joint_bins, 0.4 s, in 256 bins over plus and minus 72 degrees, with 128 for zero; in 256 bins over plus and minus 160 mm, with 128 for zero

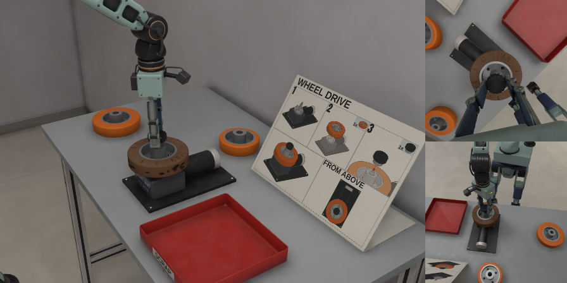R joints 23 38 30 95 -23 53 -139, 558 -18 169, 1 -1 -100, -44 -90 0, 48. Torso joints 416. Base. Camera 236 -1091 779, 36 79 -49, 91 -41 0

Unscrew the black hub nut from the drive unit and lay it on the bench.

127 128 128 128 128 128 129 115 128 128 128 128
